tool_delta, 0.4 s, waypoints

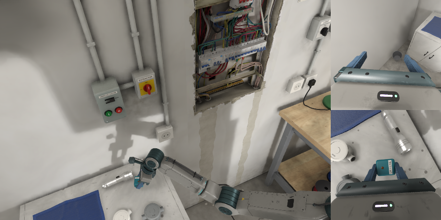R -220 1041 610, -48 88 -1, 0 1 100, 49. L -265 582 -402, -74 64 18, 43 25 87, 110. Camera 1103, -6 68 73, 100 9 0

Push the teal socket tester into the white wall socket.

R499523454483533543490 L500500500500500500500
